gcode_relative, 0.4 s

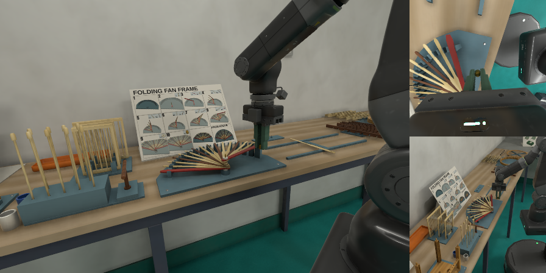R 380 -83 75, 0 1 -100, -99 13 0, 12. Base. Camera 97 425 266, 70 -67 -27, -70 -71 -6

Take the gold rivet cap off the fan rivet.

G91 G1 X-7.5 Y-14.6 Z-48.9 A0.0 B0.0 C2.2 S6.4
